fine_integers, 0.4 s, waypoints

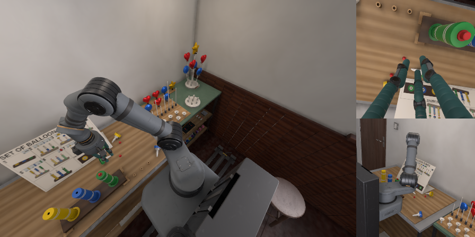R 467 223 177, -1 1 -100, -80 59 1, 30. Base. Camera -6 116 847, 45 -44 -78, -70 -71 0
46701,22346,17653,14139,-27990,-156,2963,0,0,0

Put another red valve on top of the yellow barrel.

51698,18184,6747,14162,-28037,-64,2964,-2,22,5
